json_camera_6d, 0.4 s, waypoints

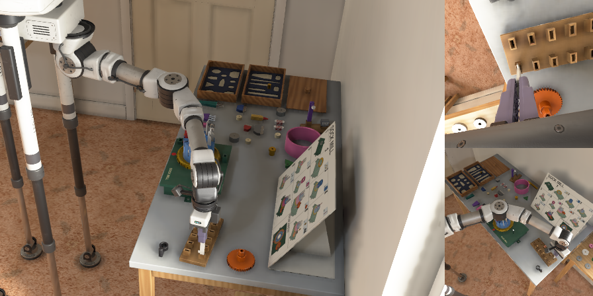R -56 250 1632, -6 80 59, 26 -56 79, 4. Base. Camera 1272, 5 -80 -59
{"arm": {"position": [-0.056, 0.250, 1.632], "rotation": [-0.963, -0.199, 0.180, 0.262, -0.560, 0.786], "gripper": 0.004}, "base": [0.000, 0.000, 0.000]}

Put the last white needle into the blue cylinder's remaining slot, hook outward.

{"arm": {"position": [-0.055, 0.223, 1.621], "rotation": [-0.966, -0.194, 0.173, 0.254, -0.562, 0.787], "gripper": 0.000}, "base": [0.000, 0.000, 0.000]}
